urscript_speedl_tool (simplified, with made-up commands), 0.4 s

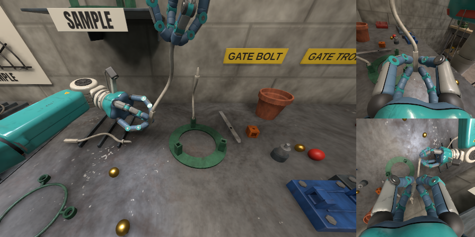R -7 10 239, -23 97 0, -30 -6 95, 9, tips 0 -13 121, 10 0 120, 0 10 121, -13 0 122. L -78 185 245, 90 14 -41, -15 -78 -61, 19, tips 0 16 121, 16 0 122, 0 -16 121, -16 0 121. Base. Head 3 37. Camera 326, 0 60 80, 100 0 0

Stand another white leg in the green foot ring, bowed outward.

right: speedl(in_tool([-0.054, -0.005, 0.001, -0.01, -0.09, 0.68]), a=5)
right: rq_move(255)
right: set_thumb([0.000, 0.002, -0.002])
right: set_index([0.000, 0.000, -0.003])
right: set_middle([-0.003, -0.003, -0.003])
right: set_ring([0.002, 0.000, -0.002])
left: speedl(in_tool([-0.072, -0.037, -0.145, 0.58, -0.24, -0.12]), a=5)
left: rq_move(190)
left: set_thumb([0.000, 0.007, 0.004])
left: set_index([0.009, 0.000, 0.002])
left: set_middle([0.000, -0.006, 0.002])
left: set_ring([-0.009, 0.000, 0.004])
set_base([0.000, 0.000, 0.000])
set_head([0.00, 0.00])
